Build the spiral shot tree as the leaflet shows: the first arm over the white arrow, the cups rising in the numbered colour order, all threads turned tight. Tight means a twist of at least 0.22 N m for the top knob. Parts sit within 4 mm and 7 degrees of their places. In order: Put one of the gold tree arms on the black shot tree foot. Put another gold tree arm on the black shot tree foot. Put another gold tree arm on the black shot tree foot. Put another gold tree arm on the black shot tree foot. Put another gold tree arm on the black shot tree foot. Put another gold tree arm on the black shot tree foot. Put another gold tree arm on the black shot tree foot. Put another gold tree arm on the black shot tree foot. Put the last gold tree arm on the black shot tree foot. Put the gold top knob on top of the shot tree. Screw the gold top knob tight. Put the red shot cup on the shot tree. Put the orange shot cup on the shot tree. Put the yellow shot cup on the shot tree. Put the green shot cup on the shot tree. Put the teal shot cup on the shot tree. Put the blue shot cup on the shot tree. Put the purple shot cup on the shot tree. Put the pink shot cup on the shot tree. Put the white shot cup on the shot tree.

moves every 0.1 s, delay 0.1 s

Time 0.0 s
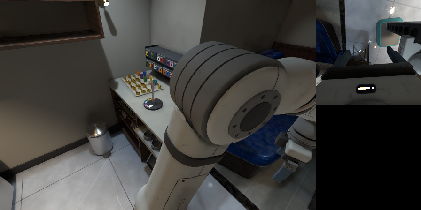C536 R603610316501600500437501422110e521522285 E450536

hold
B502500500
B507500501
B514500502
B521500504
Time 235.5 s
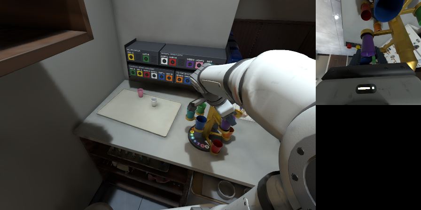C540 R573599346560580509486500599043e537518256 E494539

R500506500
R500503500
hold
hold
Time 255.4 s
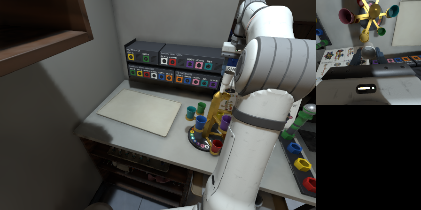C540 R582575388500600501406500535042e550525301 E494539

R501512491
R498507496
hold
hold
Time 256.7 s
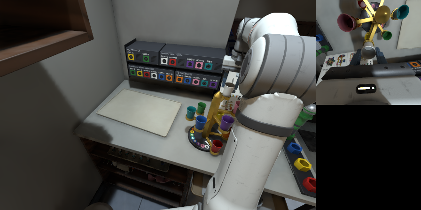C540 R583587385500600500407500537042e550524299 E494539

R500503500
hold
hold
R500500500
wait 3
R500500500500500500509
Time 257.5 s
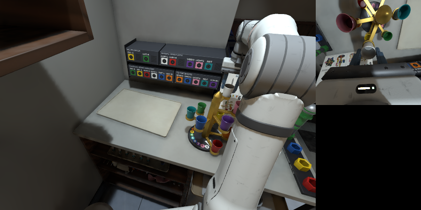C540 R583587385501600500407500537042e550524299 E494539

hold
hold
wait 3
R500494500
R500487500
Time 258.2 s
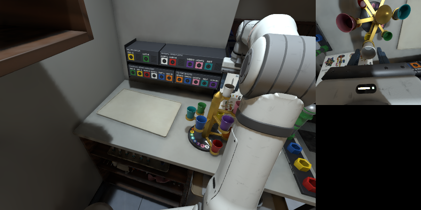C540 R583587385500600500407500537051e550524299 E494539

R502477499
R505469497501500500519
R513469492502500500500
R522475485503499499500
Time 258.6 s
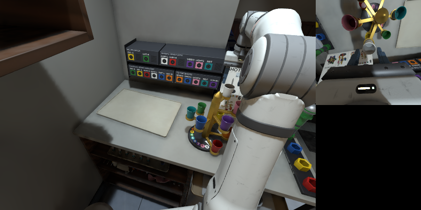C540 R584577384501600501407500537058e550524298 E494539

R536483477505499498500
R548489470506500497500
R555496464505500498500
R556501463503500498500
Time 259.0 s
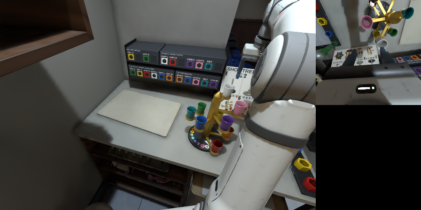C540 R600570374503600508407500537070e552522290 E494539

R552504466503501498500
R546504470504501498500
R533503478
R521502486501500498500
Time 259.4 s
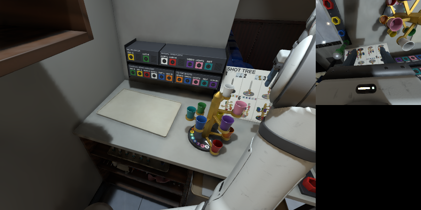C540 R619572362505599513407500537070e555522286 E494539

R509501495
R503500498
R500500500500500500500
R500500500
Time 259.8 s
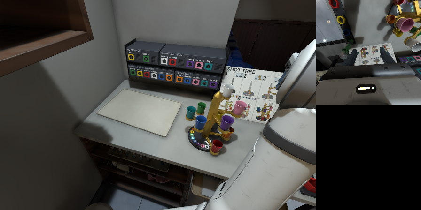C540 R624572358506599514407501537070e556522285 E494539

hold
hold
hold
hold
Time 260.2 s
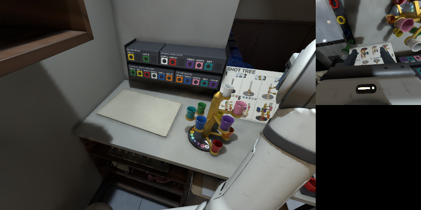C540 R624572358506599514407501537070e556522285 E494539

hold
hold
hold
hold
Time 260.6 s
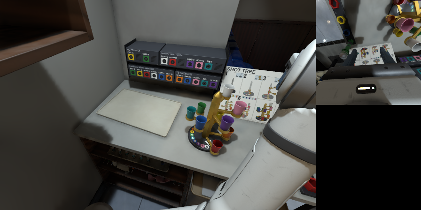C540 R624572358506599514407501537070e556522285 E494539

done
